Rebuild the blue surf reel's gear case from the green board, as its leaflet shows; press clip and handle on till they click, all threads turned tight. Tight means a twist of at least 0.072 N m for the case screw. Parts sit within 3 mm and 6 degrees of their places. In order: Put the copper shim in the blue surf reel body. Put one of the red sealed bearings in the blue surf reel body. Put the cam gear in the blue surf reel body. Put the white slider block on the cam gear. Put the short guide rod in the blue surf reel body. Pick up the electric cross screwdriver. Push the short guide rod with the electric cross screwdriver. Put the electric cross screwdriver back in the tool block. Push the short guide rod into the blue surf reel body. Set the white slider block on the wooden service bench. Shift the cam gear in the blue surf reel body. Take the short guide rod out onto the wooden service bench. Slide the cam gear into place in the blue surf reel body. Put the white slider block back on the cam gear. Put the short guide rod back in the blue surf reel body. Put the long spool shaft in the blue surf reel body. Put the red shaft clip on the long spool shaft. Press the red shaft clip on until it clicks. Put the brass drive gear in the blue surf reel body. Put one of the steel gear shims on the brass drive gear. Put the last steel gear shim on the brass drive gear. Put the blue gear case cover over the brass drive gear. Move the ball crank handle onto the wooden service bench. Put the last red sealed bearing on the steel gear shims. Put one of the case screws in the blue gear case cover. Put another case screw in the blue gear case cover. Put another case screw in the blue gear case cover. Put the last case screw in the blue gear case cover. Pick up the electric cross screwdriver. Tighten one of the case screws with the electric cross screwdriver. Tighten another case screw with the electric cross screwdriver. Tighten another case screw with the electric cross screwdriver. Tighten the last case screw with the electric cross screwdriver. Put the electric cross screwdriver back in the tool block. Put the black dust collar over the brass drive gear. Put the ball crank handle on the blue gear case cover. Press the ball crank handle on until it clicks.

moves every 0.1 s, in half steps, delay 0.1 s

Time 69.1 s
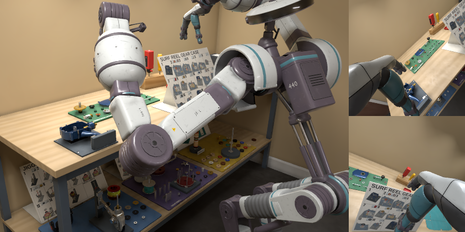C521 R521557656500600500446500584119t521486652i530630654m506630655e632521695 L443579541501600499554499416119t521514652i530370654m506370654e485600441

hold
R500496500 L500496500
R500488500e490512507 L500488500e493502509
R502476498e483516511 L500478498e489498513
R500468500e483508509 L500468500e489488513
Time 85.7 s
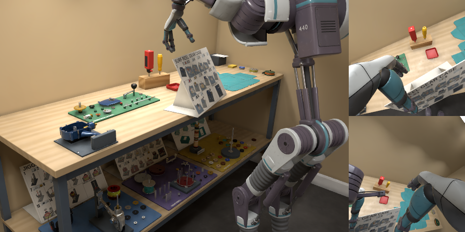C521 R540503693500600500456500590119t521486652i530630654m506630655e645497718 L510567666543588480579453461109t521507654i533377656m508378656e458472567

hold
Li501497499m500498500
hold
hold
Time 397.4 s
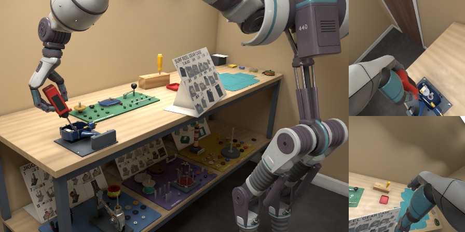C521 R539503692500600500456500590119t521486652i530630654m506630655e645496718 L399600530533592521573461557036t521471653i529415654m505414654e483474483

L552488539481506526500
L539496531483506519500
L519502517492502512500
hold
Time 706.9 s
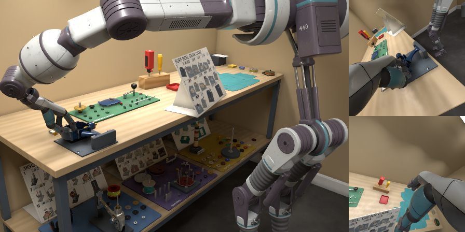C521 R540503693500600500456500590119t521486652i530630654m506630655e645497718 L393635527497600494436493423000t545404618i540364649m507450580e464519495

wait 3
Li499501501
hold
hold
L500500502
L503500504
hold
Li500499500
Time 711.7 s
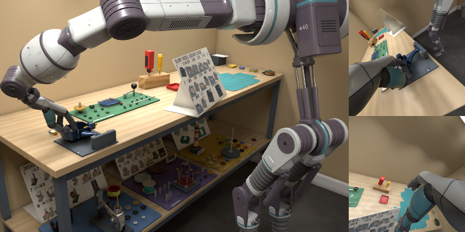C521 R540503693500600500456500590119t521486652i530630654m506630655e645497718 L393635528497600494436493424000t545404618i540365650m507450580e464519494

L500494502
L502494502i500493497
L502494502i500493497
L502494502
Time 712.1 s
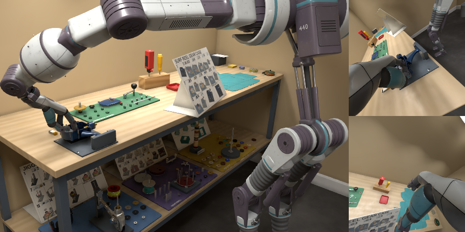C521 R540503693500600500456500590119t521486652i530630654m506630655e645497718 L393634528497600493436493424000t545404618i541365650m507450580e465518494

L503494504i500493497
hold
hold
Li500492497
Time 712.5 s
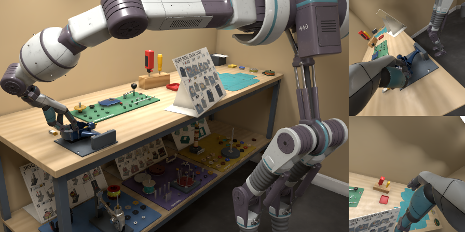C521 R540503693500600500456500590119t521486652i530630654m506630655e645497718 L393633528497600493436493424000t545404618i540365650m507450580e465518493

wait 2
L503492506493500503500
L505484507487500509500
L506478509483498509500
L508478511483498509500
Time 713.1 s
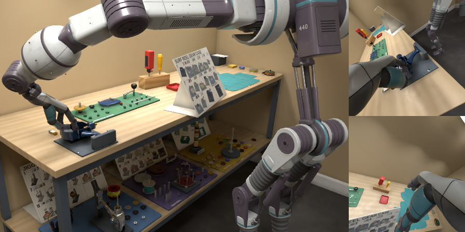C521 R540503693500600500456500590119t521486652i530630654m506630655e645497718 L393631528494599489436487425000t545404618i540364650m507450580e467516491

L506480511483500509500e516488479
L506482511485500509500
L504488509491498506500
hold
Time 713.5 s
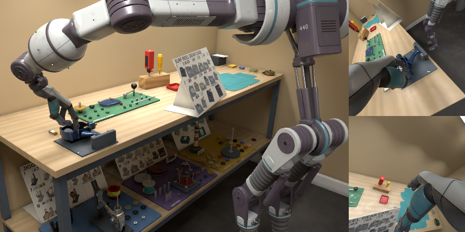C521 R540503693500600500456500590119t521486652i530630654m506630655e645497718 L394627529487596477437474427000t545404618i540364650m507450580e469514487

hold
hold
hold
L505492505494500503500
L508486509489500508500
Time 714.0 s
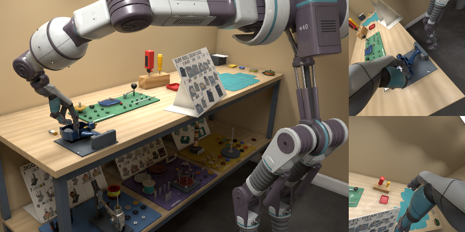C521 R540503693500600500456500590119t521486652i530630654m506630655e645497718 L394626530486596475438472427000t545404618i540364650m507450580e470513486

L510482510488500510500
L510482510486500511500
L510484512486500511500
L509486513488500510500
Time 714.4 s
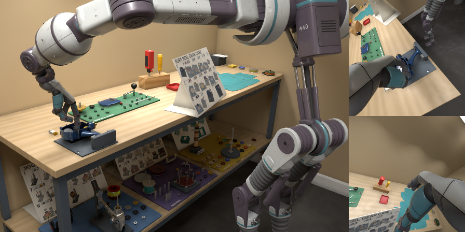C521 R540503693500600500456500590119t521486652i530630654m506630655e645497718 L395622531479592467440461430000t545404618i540363650m507450580e472510484

L504490509
L503496504498498502500
hold
hold
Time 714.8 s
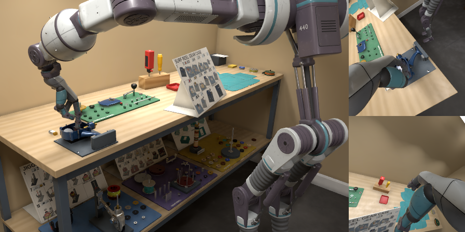C521 R540503693500600500456500590119t521486652i530630654m506630655e645497718 L396620532475589462442455433000t545404618i540364650m507450580e472509483

hold
L505496505494500503500
L508490511489500508500
L510486512488500510500
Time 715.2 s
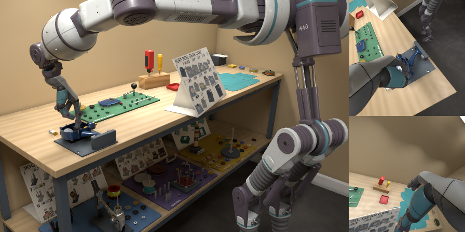C521 R540503693500600500456500590119t521486652i530630654m506630655e645497718 L396619532473587460442452434000t545404618i540363649m507450580e473508483

L510484512488500510500i500494497
L510486512488500510500
L509488513490498510500
L506494509493498505500i500495498
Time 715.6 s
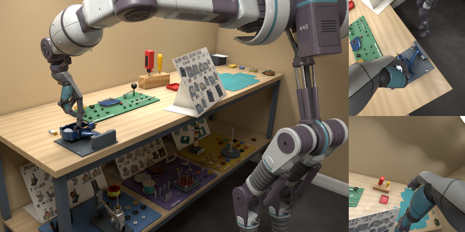C521 R540503693500600500456500590119t521486652i530630654m506630655e645497718 L398616534466581452446442439000t545404618i540363649m507450580e473506482

hold
hold
L502502500i500495498
Li500496498
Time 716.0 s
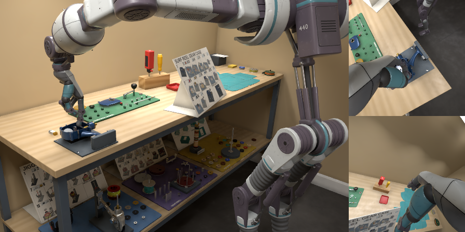C521 R540503693500600500456500590119t521486652i530630654m506630655e645497718 L398615535465580451447440440000t545404618i540363649m507450580e473506482

hold
hold
L505496505494500503500i501496499e502504498
L508492509491500508500i501497499
L510490512490500510500
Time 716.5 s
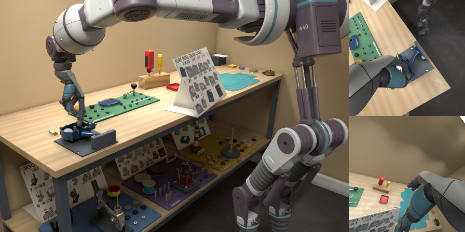C521 R540503693500600500456500590119t521486652i530630654m506630655e645497718 L399614535464578449448437442000t545404618i540363649m507450580e473506482

L510490512490500510500
L510490512489500508500
L508490511489500508500i500496499
hold
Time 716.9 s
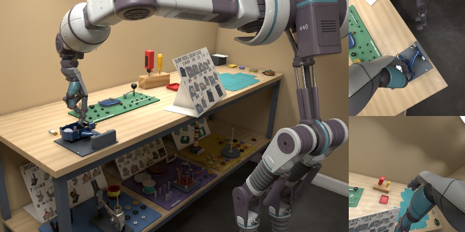C521 R540503693500600500456500590119t521486652i530630654m506630655e645497718 L400612538458571443452430447000t545404618i541363649m507450580e473505483

hold
L500500502
hold
Li499497499
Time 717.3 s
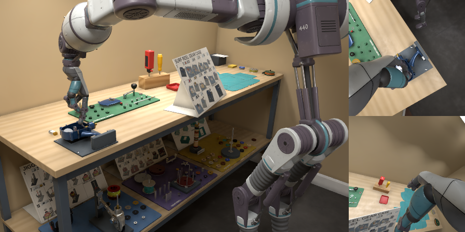C521 R540503693500600500456500590119t521486652i530630654m506630655e645497718 L401611538457570442454428448000t545404618i540363650m507450580e473505483

hold
hold
L505498505495500505500
L508494511491500508500
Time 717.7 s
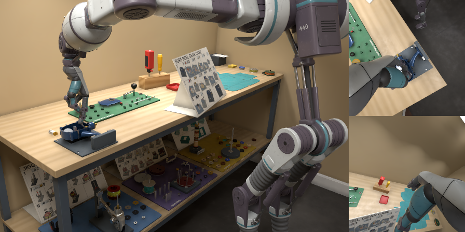C521 R540503693500600500456500590119t521486652i530630654m506630655e645497718 L401611538457569442454428448000t545404618i539363650m507450580e473505483

L511492514490500510500i501496498
L511492514490500510500
L511494514487500509500
L509494513489500508500i501497498
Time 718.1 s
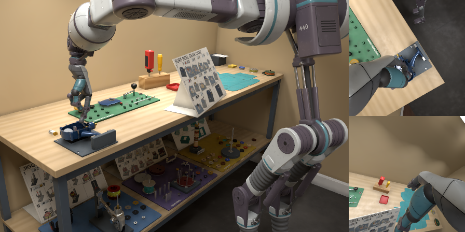C521 R540503693500600500456500590119t521486652i530630654m506630655e645497718 L403609540453561437459421454000t545404618i540363649m507450580e472505484

L504498509
L503500504498500502500
hold
Li500498499
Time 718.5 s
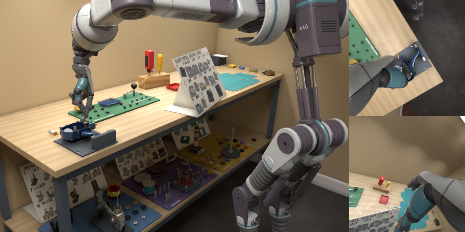C521 R540503693500600500456500590119t521486652i530630654m506630655e645497718 L404608542451557435461418457000t545404618i541364649m507450580e471505486

hold
hold
L503498506494500503500i499499500
L508496511491500508500
L509496515491500508500
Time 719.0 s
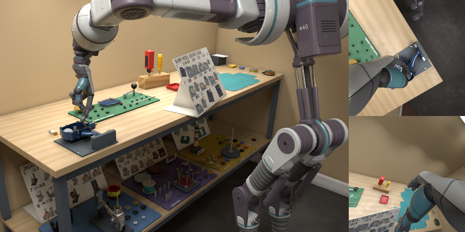C521 R540503693500600500456500590119t521486652i530630654m506630655e645497718 L404608542450556434462417459000t545404618i540363649m507450580e471505486

L509496515491500508500
L509496515489500508500i500498500
L509496513489500508500
L505498507
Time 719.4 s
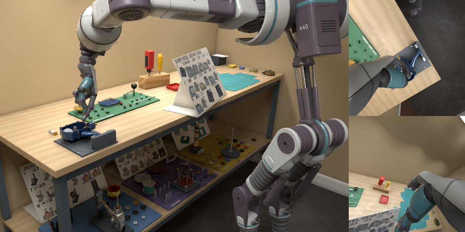C521 R540503693500600500456500590119t521486652i530630654m506630655e645497718 L406607545447548430467412465000t545404618i540364650m507450580e469507488

hold
Li501498499
hold
hold
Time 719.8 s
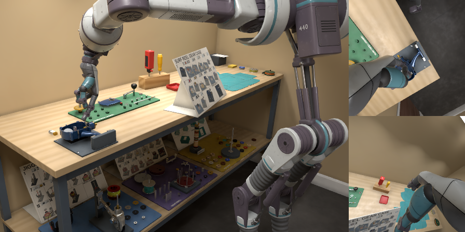C521 R540503693500600500456500590119t521486652i530630654m506630655e645497718 L407606546446545429469411467000t545404618i540364650m507450580e468507489

hold
L502502502
L502502502498500502500
L502502502
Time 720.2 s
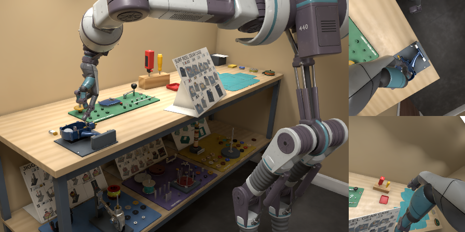C521 R540503693500600500456500590119t521486652i530630654m506630655e645497718 L407606546446545429469411467000t545404618i540365650m507450580e468507490

L503502504498500500500
L501502504498500500500i500496498
hold
hold
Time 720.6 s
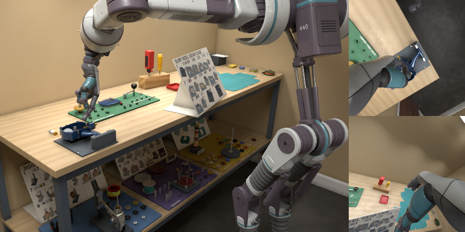C521 R540503693500600500456500590119t521486652i530630654m506630655e645497718 L407606546445543428470410469000t545404618i540365650m507450580e468508490

Li500495498
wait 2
L503500504498500502500i500495498
L506500509495500505500
L509500513493500507500i500495498
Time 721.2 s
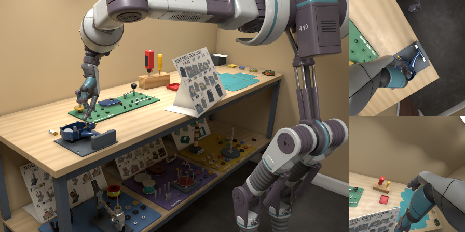C521 R540503693500600500456500590119t521486652i530630654m506630655e645497718 L407606547445543428470410469000t545404618i540365650m507450580e467508490

L508500511493500507500i500494498
L508500511493500505500
L506500511493500505500
L504502509
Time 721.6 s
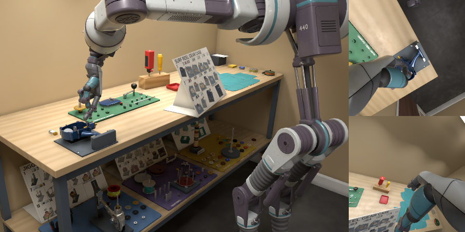C521 R540503693500600500456500590119t521486652i530630654m506630655e645497718 L409605549443536426475407475000t545404618i540365650m507450580e465510494

Li500493497
hold
hold
hold
L501502504498498502500i501492497
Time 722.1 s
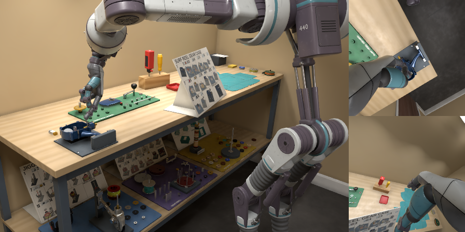C521 R540503693500600500456500590119t521486652i530630654m506630655e645497718 L410605550443534426475406476000t545404618i540365650m507450580e465510494

L503502506495496505500
L503502507495496505500
L506502509495494505500
L506502509495494505500
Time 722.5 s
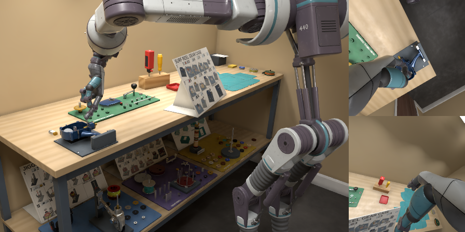C521 R540503693500600500456500590119t521486652i530630654m506630655e645497718 L410605551444531424478405478000t545404618i540364650m507450580e464511496

L503504507
L501504504496498503500
hold
hold
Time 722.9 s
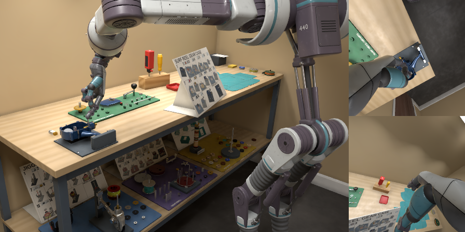C521 R540503693500600500456500590119t521486652i530630654m506630655e645497718 L411604552445528421481404480000t545404618i540364650m507450580e463513498

hold
hold
L498502498504498499500
L495502497507496497500i501492496
L495502495509494494500
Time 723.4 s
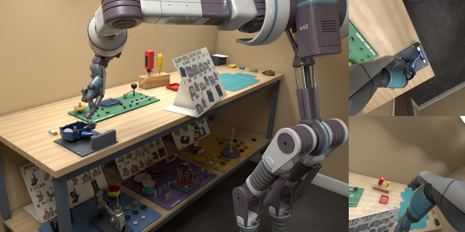C521 R540503693500600500456500590119t521486652i530630654m506630655e645497718 L411604552446528421481404479000t545404618i540364650m507450580e463513498

L495502495507494495500
L495502497i500493497
L498502498502500500500
hold
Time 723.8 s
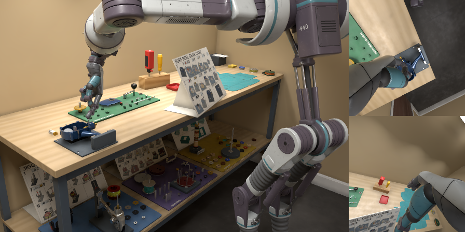C521 R540503693500600500456500590119t521486652i530630654m506630655e645497718 L411605551450533420478406474000t545404618i541363649m507450580e463512497

Li500494498
hold
Li500495498
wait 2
L497502496502490500500
L497502494502480500500
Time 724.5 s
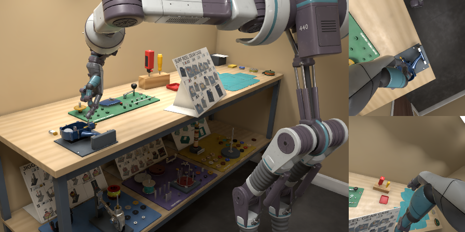C521 R540503693500600500456500590119t521486652i530630654m506630655e645497718 L411605551449534421478406474000t545404618i540363649m507450580e464512496

L497502494502476500500i500495498
L497502494500476502500
L497502494500476502500i500496498
L497502494502476500500
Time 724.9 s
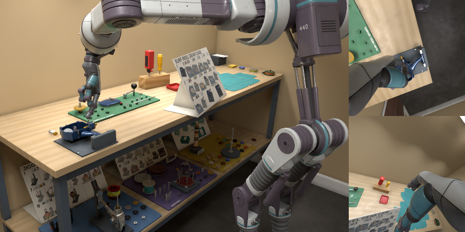C521 R540503693500600500456500590119t521486652i530630654m506630655e645497718 L411605549463535414482406470000t545404618i540363649m507450580e463513498

L499502494502476500500
L499500496502478500500i500496499
L498500498500486500500
Li501496499
